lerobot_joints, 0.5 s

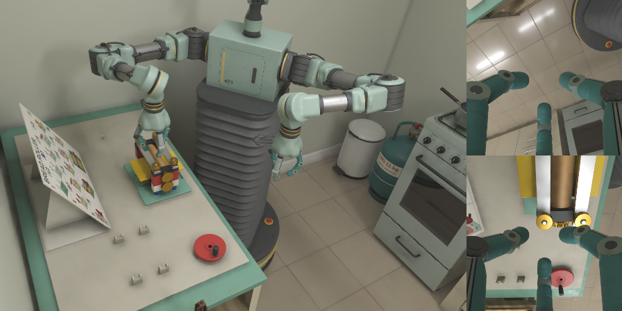R joints 94 32 -82 100 -128 124 97, 495 -143 1043, 0 0 -100, -31 95 0, 40, tips 0 -28 147, 24 14 147, -24 14 147. L joints 117 51 -112 117 -106 100 -97, 428 255 1042, 0 0 -100, -62 -78 0, 40, tips 0 28 146, 24 -14 146, -25 -14 146. Torso joints 380. Base. Camera 1376 354 1847, -75 -20 -63, -33 94 9
{"right_j1.pos": 94.1, "right_j2.pos": 32.4, "right_j3.pos": -81.5, "right_j4.pos": 100.4, "right_j5.pos": -128.2, "right_j6.pos": 124.3, "right_j7.pos": 96.9, "right_grip.pos": 28, "right_thumb_x.pos": 0.0, "right_thumb_y.pos": -28.2, "right_thumb_z.pos": 146.9, "right_index_x.pos": 24.2, "right_index_y.pos": 13.7, "right_index_z.pos": 146.6, "right_middle_x.pos": -23.9, "right_middle_y.pos": 14.2, "right_middle_z.pos": 147.0, "left_j1.pos": 117.1, "left_j2.pos": 51.3, "left_j3.pos": -111.5, "left_j4.pos": 117.4, "left_j5.pos": -106.0, "left_j6.pos": 99.6, "left_j7.pos": -97.0, "left_grip.pos": 28, "left_thumb_x.pos": 0.0, "left_thumb_y.pos": 27.6, "left_thumb_z.pos": 146.2, "left_index_x.pos": 23.9, "left_index_y.pos": -14.3, "left_index_z.pos": 146.0, "left_middle_x.pos": -24.5, "left_middle_y.pos": -13.9, "left_middle_z.pos": 146.4, "t1.pos": 379.7, "forward.pos": 0.0, "left.pos": 0.0, "turn_left.pos": 0.0}

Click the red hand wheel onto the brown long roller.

{"right_j1.pos": 94.1, "right_j2.pos": 31.8, "right_j3.pos": -81.8, "right_j4.pos": 99.7, "right_j5.pos": -128.2, "right_j6.pos": 124.3, "right_j7.pos": 96.8, "right_grip.pos": 28, "right_thumb_x.pos": 0.0, "right_thumb_y.pos": -28.3, "right_thumb_z.pos": 146.9, "right_index_x.pos": 24.1, "right_index_y.pos": 13.2, "right_index_z.pos": 146.5, "right_middle_x.pos": -23.9, "right_middle_y.pos": 14.1, "right_middle_z.pos": 147.0, "left_j1.pos": 116.8, "left_j2.pos": 51.4, "left_j3.pos": -111.8, "left_j4.pos": 116.7, "left_j5.pos": -106.0, "left_j6.pos": 99.4, "left_j7.pos": -97.8, "left_grip.pos": 28, "left_thumb_x.pos": 0.0, "left_thumb_y.pos": 27.7, "left_thumb_z.pos": 146.2, "left_index_x.pos": 24.7, "left_index_y.pos": -14.7, "left_index_z.pos": 146.0, "left_middle_x.pos": -25.0, "left_middle_y.pos": -13.5, "left_middle_z.pos": 146.3, "t1.pos": 379.7, "forward.pos": 9.8, "left.pos": 16.0, "turn_left.pos": -1.4}
